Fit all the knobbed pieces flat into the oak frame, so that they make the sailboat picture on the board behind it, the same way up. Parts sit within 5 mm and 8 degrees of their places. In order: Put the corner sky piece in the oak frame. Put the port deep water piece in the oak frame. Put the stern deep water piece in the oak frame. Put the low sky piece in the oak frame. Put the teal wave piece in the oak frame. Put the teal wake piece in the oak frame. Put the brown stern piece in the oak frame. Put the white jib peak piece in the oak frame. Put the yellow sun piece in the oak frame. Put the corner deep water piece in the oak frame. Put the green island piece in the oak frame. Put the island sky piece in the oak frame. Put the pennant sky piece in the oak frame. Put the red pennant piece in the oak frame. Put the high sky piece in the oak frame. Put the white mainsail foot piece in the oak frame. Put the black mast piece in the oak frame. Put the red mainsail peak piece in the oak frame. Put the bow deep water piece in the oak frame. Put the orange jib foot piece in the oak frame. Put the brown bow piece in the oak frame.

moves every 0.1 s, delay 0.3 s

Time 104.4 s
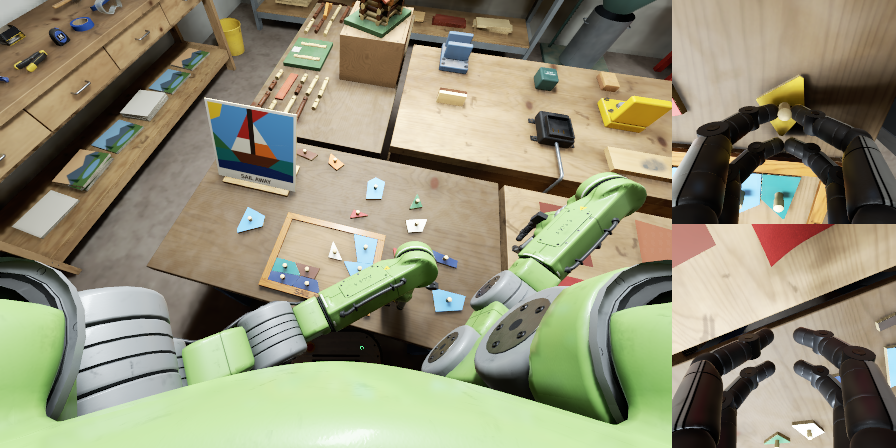C562 R633666321500600500442500419017t518483646i518517647m482517646r482483646e576616271 L539687293500600500482500402009t518513646i518488646m482493644r482508644e471617258 E500562

L490470505500497500500
Re501499500 L478476513500493500500e488496500
L465486523500488500500
L453495530500484500500
L446499535500481501500
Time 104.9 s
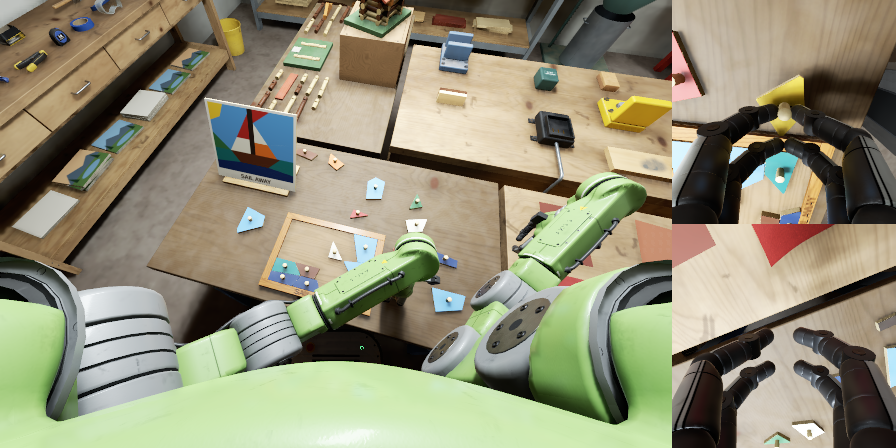C562 R633666321500600500442500419017t518483646i518517647m482517646r482483646e576616271 L535676296501600500487500401009t518513646i518488646m482493644r482508644e467614257 E500562

L443500536500480501500
L444499537500480501500
L444500537500480501500
L444500537501480501500
L443500537501480501500
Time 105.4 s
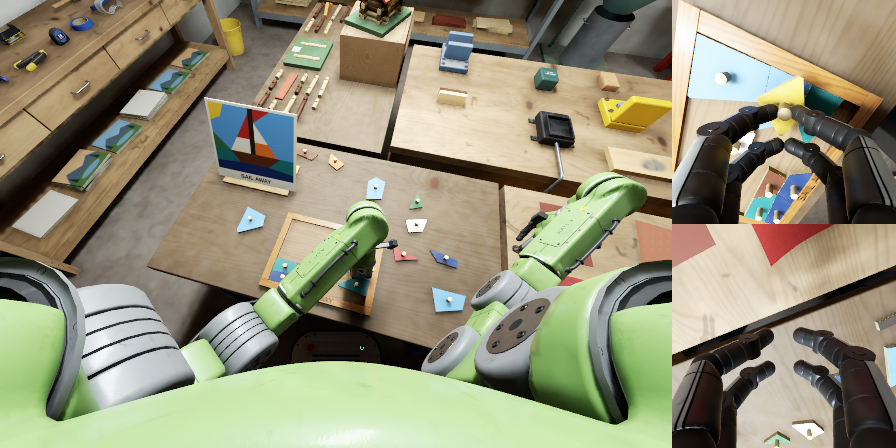C562 R633666321500600500442500419017t518483646i518517647m482517646r482483646e576616271 L509675313501600499520499402009t518513646i518488646m482493644r482508644e457614256 E500562

L444500537501480501500
L444500537501480501500
L445500537501481501500
L450501534501483501500
L459503528501485501500
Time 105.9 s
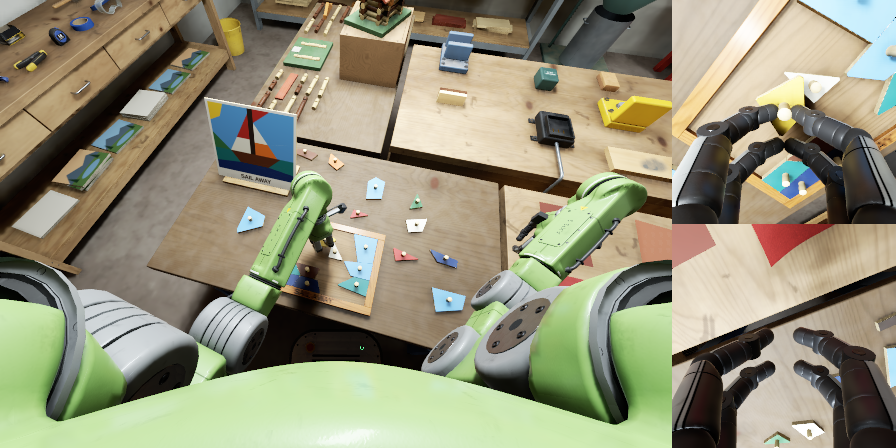C562 R633666321500600500442500419017t518483646i518517647m482517646r482483646e576616271 L480675333501600500553499415009t518513646i518488646m482493644r482508644e454613260 E500562

L472505518501490501500
L484504510501495501500
L493502503501498501500
hold
hold
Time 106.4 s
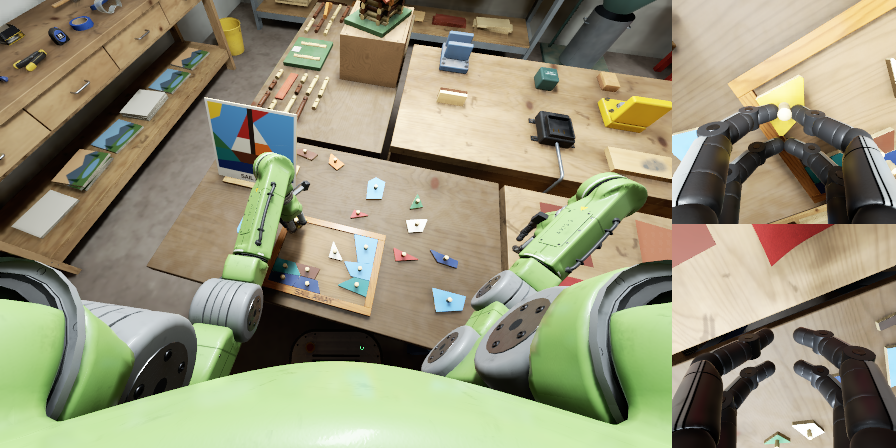C562 R634666321500600500442500419017t518483646i518517647m482517646r482483646e576616270 L462677345501600500570499429009t518513646i518488646m482493644r482508644e452613269 E500562

L500500499
hold
hold
L499506500
L500512500
L500515499
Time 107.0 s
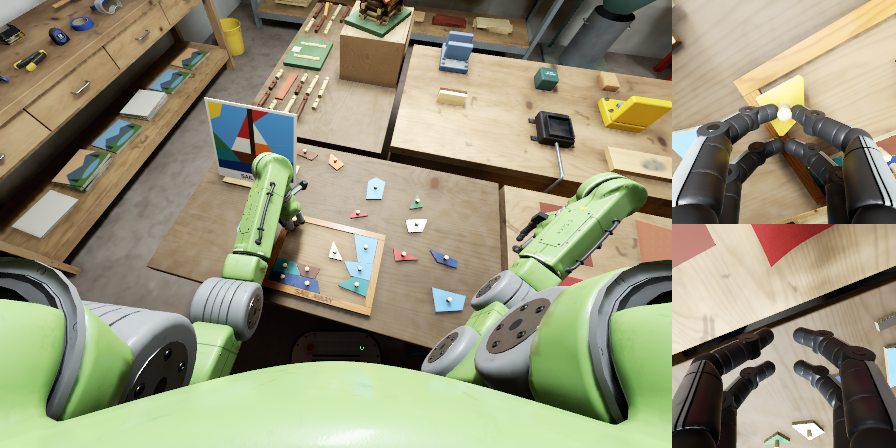C562 R633666321500600500442500419017t518483646i518517647m482517646r482483646e576616270 L462677346500600500571500430009t518513646i518488646m482493644r482508644e452613269 E500562

L499514499
L499511499
L498507500
L498503501
L498501501
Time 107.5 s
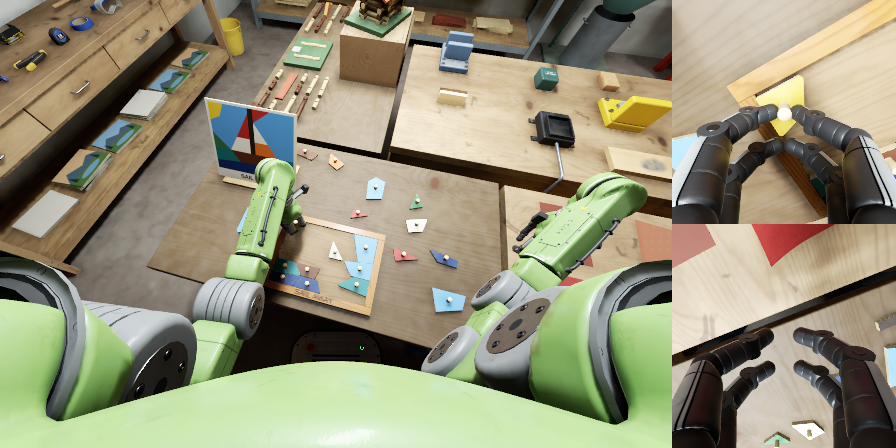C562 R633666321500600500442500419017t518483646i518517647m482517646r482483646e576616270 L462683346500600500571500430009t518513646i518488646m482493644r482508644e452616269 E500562

L499501500
L499501500
hold
hold
hold
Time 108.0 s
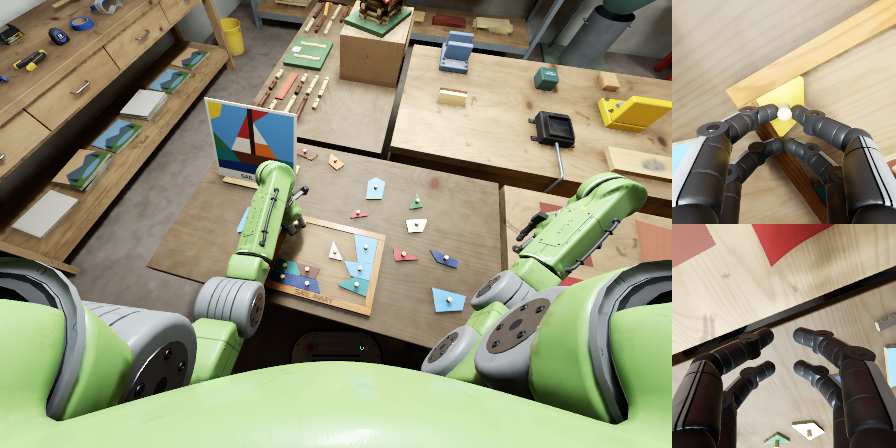C562 R633666321500600500442500419017t518483646i518517647m482517646r482483646e576616270 L462685347500600500571500430009t518513646i518488646m482493644r482508644e452616270 E500562

Li500504499
Lt500499500i500501500
Lt500501500i500499500m500499500r500501500
L498500499t500501500i500499500m500498500r500502500
Lt500502500i500498500m500497500r500503500
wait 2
Lt500501500i500499500m500496501r500503501
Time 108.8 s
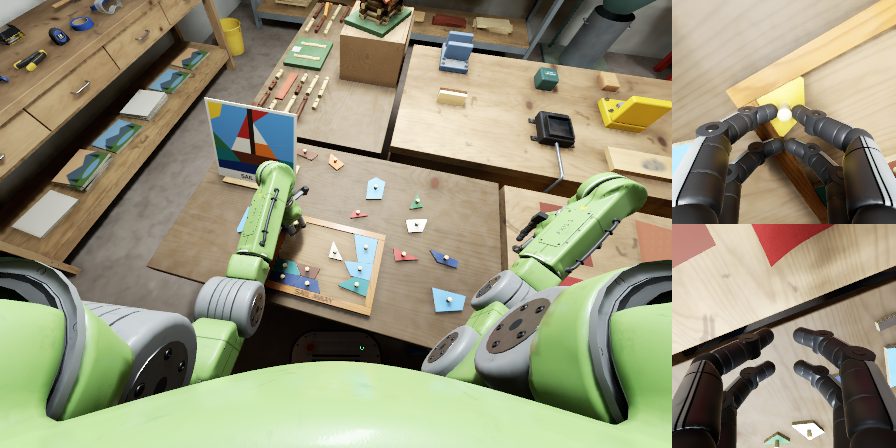C562 R633666321500600500442500419017t518483646i518517647m482517646r482483646e576616270 L461685347500600500571500430012t518514646i518486646m482492644r482509644e452616270 E500562

Lt500501500i500499500m500495502r500504502
Li500499500m500494502r500505502
Lt500501500i500499500
hold
hold
R495500499500498500500 L499495499
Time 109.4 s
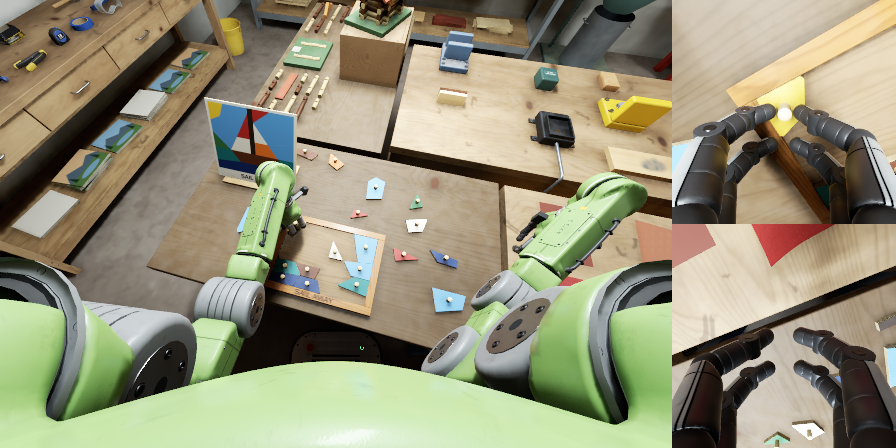C562 R633666321500600500442500419017t518483646i518517647m482517646r482483646e576616270 L461685347500600500571500430016t518516646i518484646m482485646r482515646e452616270 E500562

R488501499500495500500 L499489499
R473504498500487500500 L495482498
R457507497500480500500 L489478497500499500500
R442510497500473500500 L474480494499497499500
R434511497500469500500 L459486489499496500500
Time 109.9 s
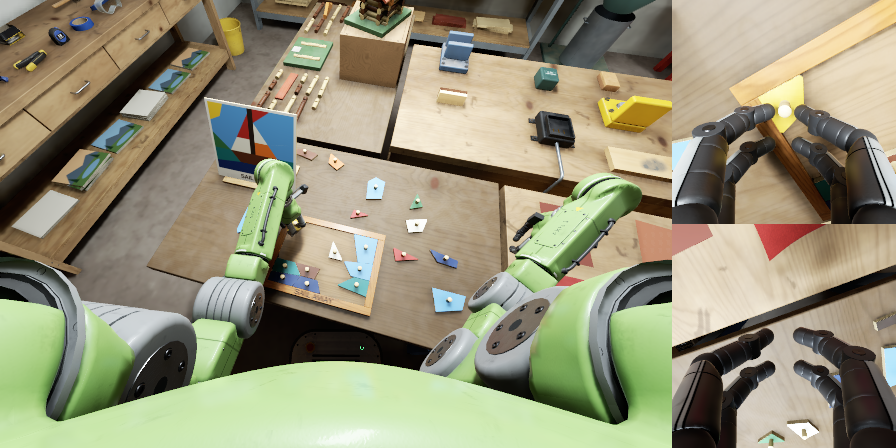C562 R628667321500600500449500414017t518483646i518517647m482517646r482483646e572617268 L461681347500600501571501429017t518517646i518484646m482484646r482516646e452615269 E500562

R432512497500467501500 L446491485500496500500
R434513496500468501500 L440494484500496500500
R441514496500471501500 L437494484500495500500
R451513497500475501500 L436494485500495501500
R468511499500483501500 L435494487499495501500
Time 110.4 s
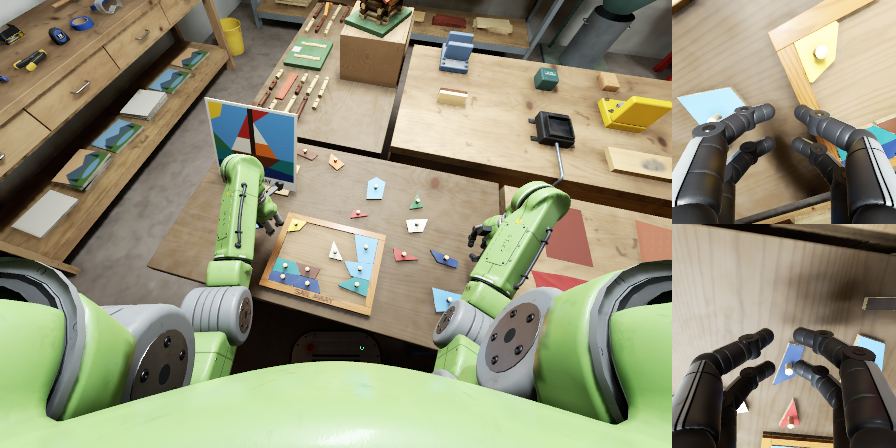C562 R597673320501600500501500400017t518483646i518517647m482517646r482483646e555621256 L440674342501600500575500434017t518517646i518484646m482484646r482516646e448613265 E500562

R483508500500491501500e497501496 L435494489499494501500e484502508
R493504500 L436493489500492501500
L437493487500492501500
L436493483500492501500
L437493479500493501500
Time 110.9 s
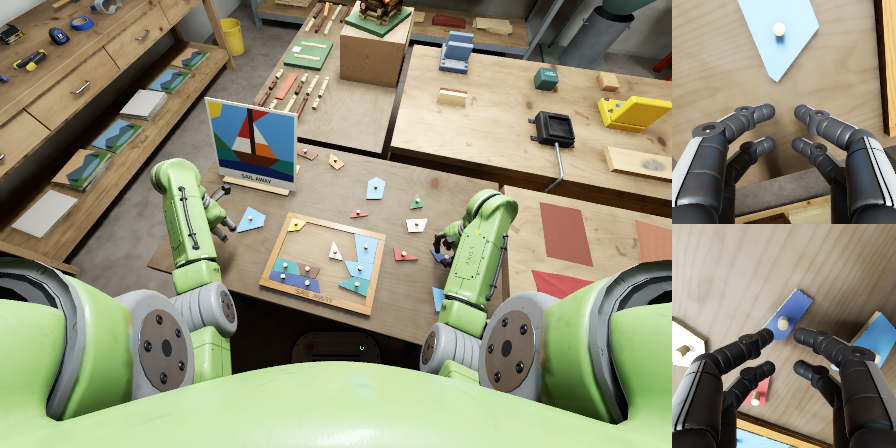C562 R581677319500600500527500404017t518483646i518517647m482517646r482483646e550622249 L406671335501600500582499443017t518517646i518484646m482484646r482516646e440612266 E500562

L438493476500494501500
L440493475500495502500
L448493474500495502500
L458494476500496501500
R501500499 L472495483
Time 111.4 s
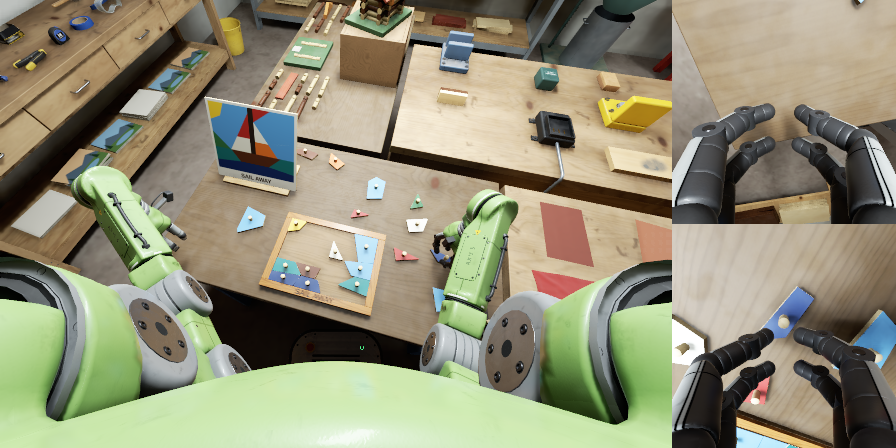C562 R581677319500600500527500404017t518483646i518517647m482517646r482483646e550622249 L374668325501600500588499453017t518517646i518484646m482484646r482516646e427610269 E500562

L486497490500499501500
hold
L500498498
L501499499
hold
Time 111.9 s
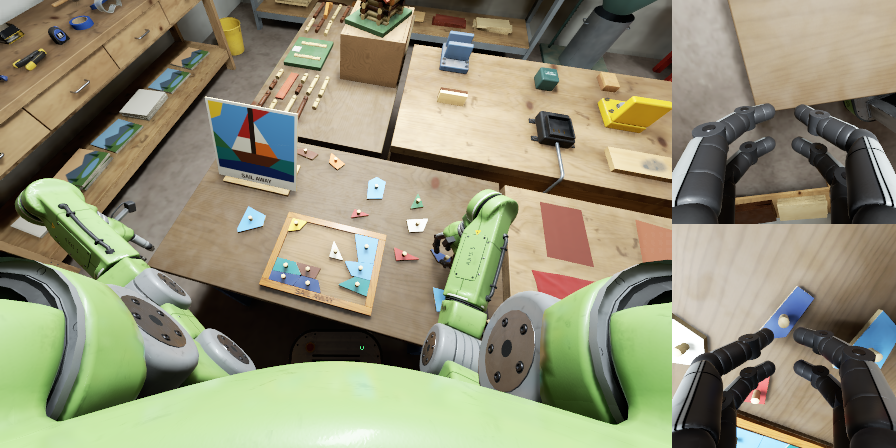C562 R581677319500600500527500404017t518483646i518517647m482517646r482483646e550622249 L361666317501600500590500457017t518517646i518484646m482484646r482516646e421608269 E500562

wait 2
R501500499
R503501499 L502498499
hold
L501499500
hold
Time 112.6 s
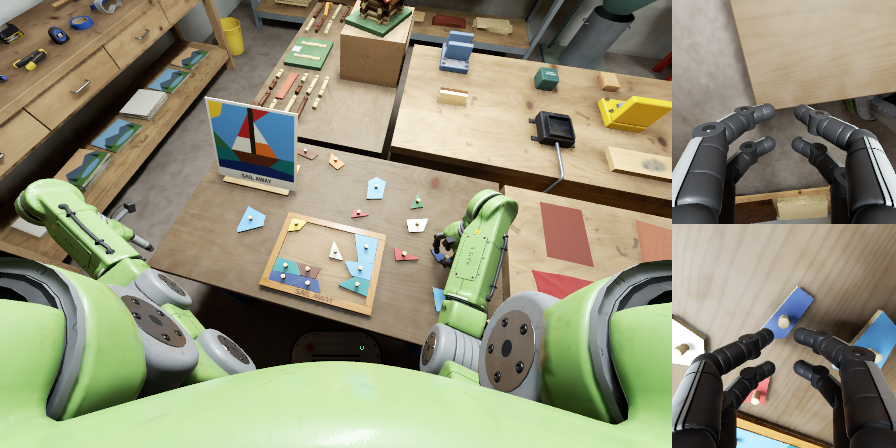C562 R582678319500600500527500404017t518483646i518517647m482517646r482483646e550622249 L361666317500600500590500457017t518517646i518484646m482484646r482516646e421608269 E500562

hold
R500507499e500497500 Le500494500
R501514499
R501518499
R501517499t500502500i500498500m500498500r500502500
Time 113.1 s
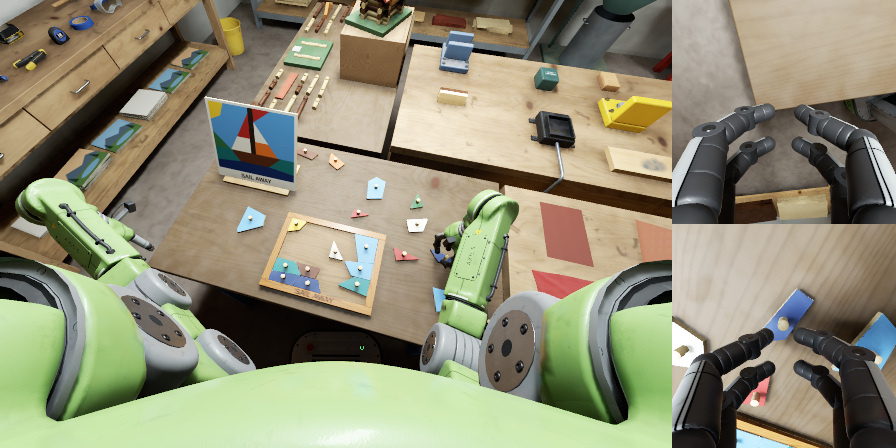C562 R582679319500600500527500404017t518483646i518517647m482517646r482483646e550623249 L361666317500600500590500457017t518517646i518484646m482484646r482516646e421608269 E500562

R501512499t500502499i500496499m500497499r500503499
R500507499t500505499i500492498m500492498r500507498
Rt500500501i500499500m500499500r500499500
Rt500502499i500496499m500497499r500503499
Rt500504498i500495498m500496499r500504499
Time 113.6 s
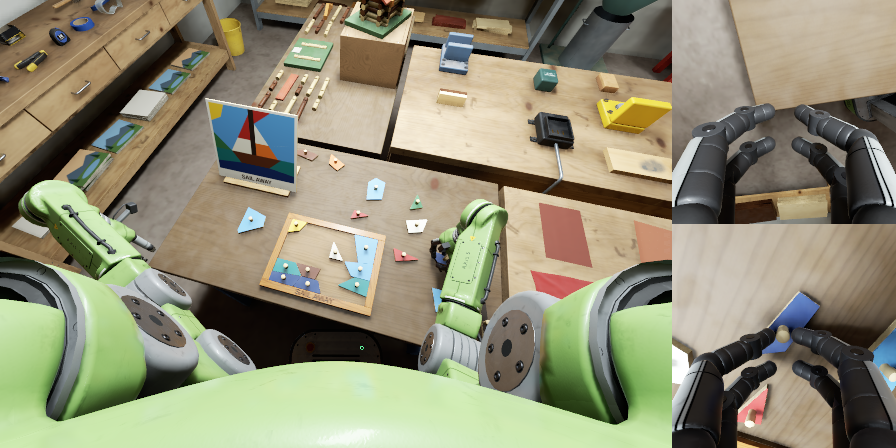C562 R582688319500600500527500404011t518486646i518513646m482514646r482486645e550625249 L361667317500600500590500457017t518517646i518484646m482484646r482516646e421608269 E500562

R501500499t500505498i500494498m500495498r500506499
hold
hold
Ri500494498m500499500
hold
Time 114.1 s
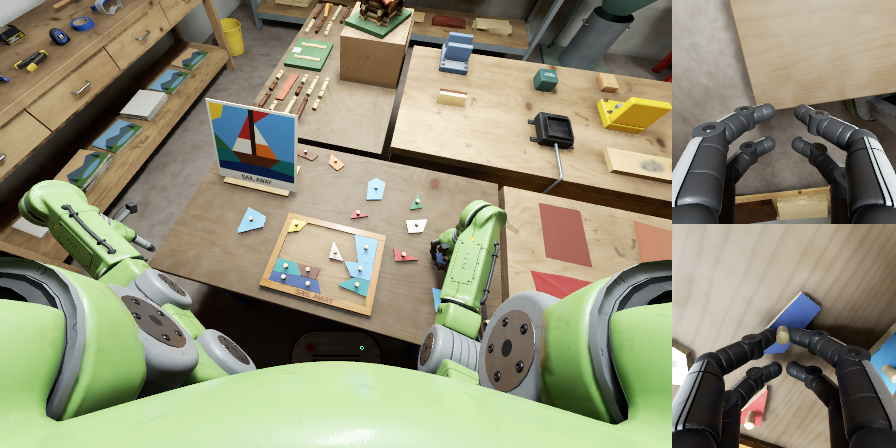C562 R582688319500600500527500404009t518487646i518512646m482508644r482491644e550625249 L361667317500600500590500457017t518517646i518484646m482484646r482516646e421608269 E500562

hold
R501494499
R500487499
R497476501
R491471503500499500500
R478476510500498500500
R463487516499497500500
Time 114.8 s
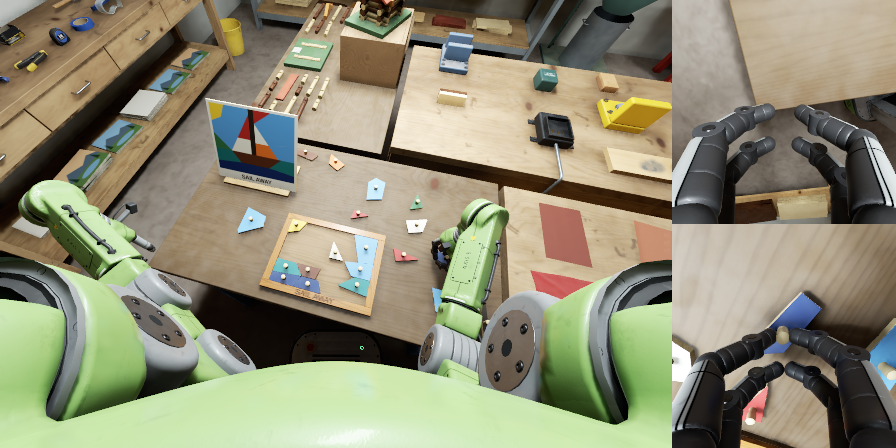C562 R582684319500600500527500404009t518487646i518512646m482508644r482492644e550624249 L361667317500600500590500457017t518517646i518484646m482484646r482516646e421608269 E500562

R450495519499497500500
R442499517500497501500
R438500506
R437499493501499501500
R441500476500499501500
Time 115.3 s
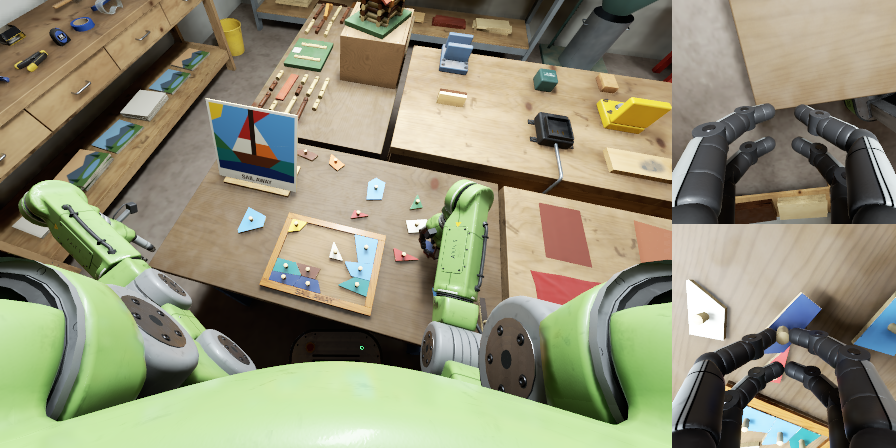C562 R564676326501600499531499405009t518487646i518512646m482508644r482492644e549622252 L361667317500600500590500457017t518517646i518484646m482484646r482516646e421608269 E500562

R446500463500498502500
R451500454
R454500451500499501500
R455501451
R456501453499499501500
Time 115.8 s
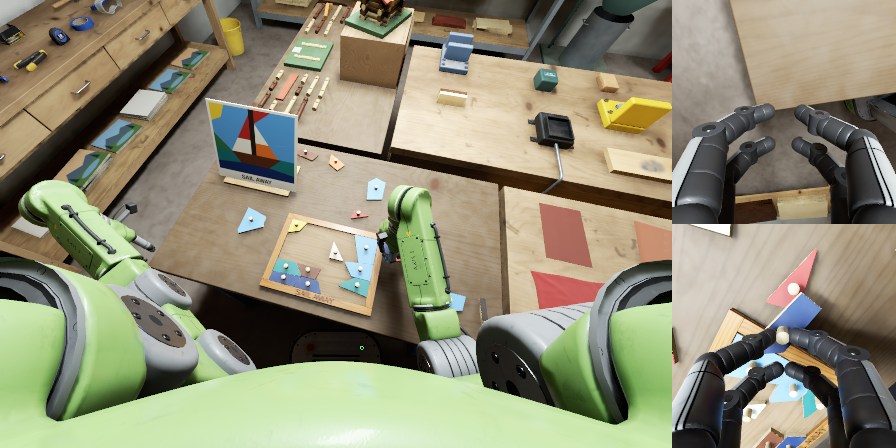C562 R534675317501600500534500406009t518487646i518512646m482508644r482492644e550624240 L361667317500600500590500457017t518517646i518484646m482484646r482516646e421608269 E500562

R459502459499498502500
R464504465499496502500 L501499499
R475504477499496501500
R487504487499497501500
R495503495
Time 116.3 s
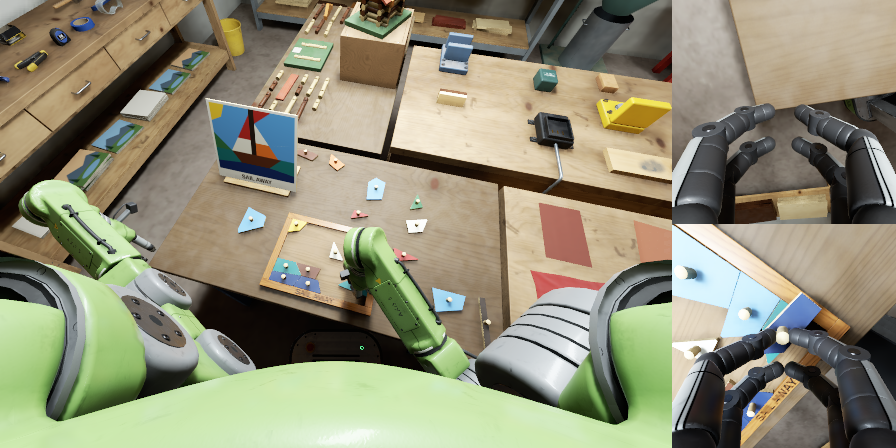C562 R510676294501600501536500407009t518487646i518512646m482508644r482492644e558625235 L361667317500600500590500457017t518517646i518484646m482484646r482516646e421608269 E500562

hold
R501500499
hold
hold
R501504499
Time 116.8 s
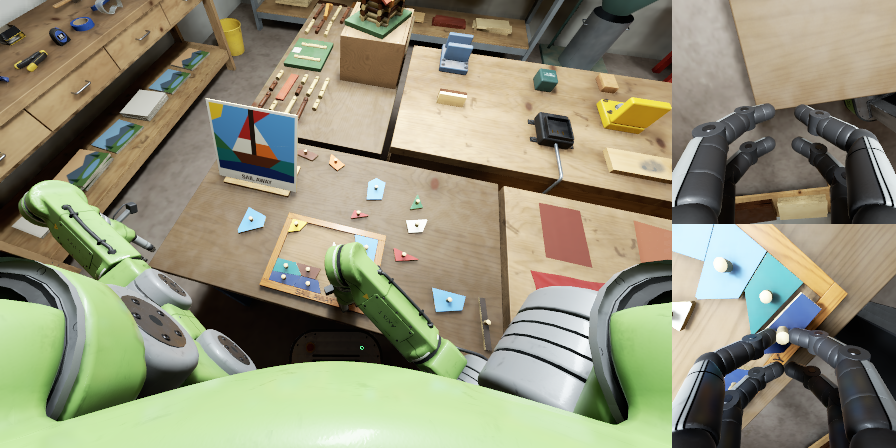C562 R505678290500600500540500408009t518487646i518512646m482508644r482492644e559626236 L361667317500600500590500457017t518517646i518484646m482484646r482516646e421608269 E500562

R501509499
R501511499
R501510499
R501509499
R502508499
